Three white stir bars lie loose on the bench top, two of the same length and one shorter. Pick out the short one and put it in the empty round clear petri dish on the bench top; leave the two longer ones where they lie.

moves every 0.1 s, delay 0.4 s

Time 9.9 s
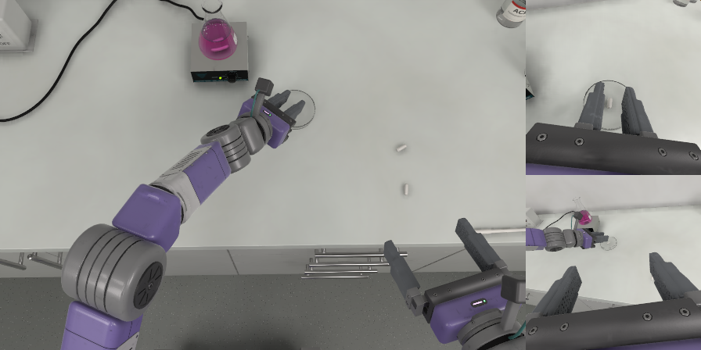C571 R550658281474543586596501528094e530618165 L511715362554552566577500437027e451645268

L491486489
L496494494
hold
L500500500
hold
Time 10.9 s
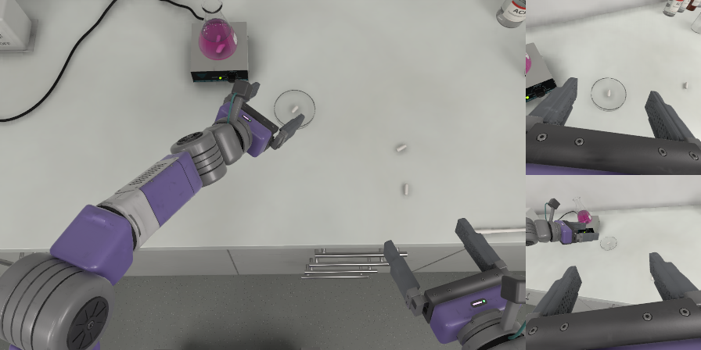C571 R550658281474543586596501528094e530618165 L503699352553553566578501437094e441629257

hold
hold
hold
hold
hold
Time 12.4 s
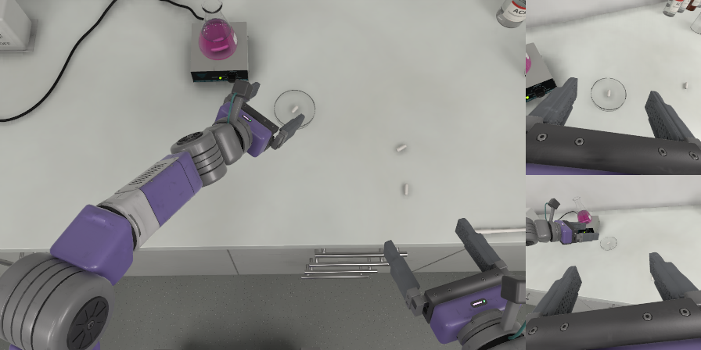C571 R550658281474543586596501528094e530618165 L503699352553553566578501437094e441629257

done
